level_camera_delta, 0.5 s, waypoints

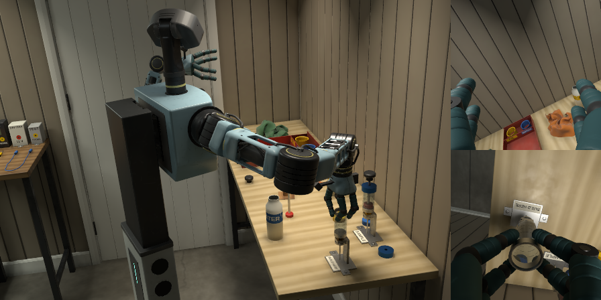R 289 725 1211, 0 100 0, -33 0 94, 13, tips 19 -15 130, 19 15 130, -19 15 130, -19 -14 130. L -77 387 1862, 100 7 -1, -4 43 -90, 112, tips 19 66 131, 19 -66 131, -19 -66 131, -19 66 131. Base. Camera 902, -3 38 93, 100 8 0

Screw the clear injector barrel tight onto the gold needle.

R500500500500639500487t500508497i500485494m500485493r500516493 L500500500
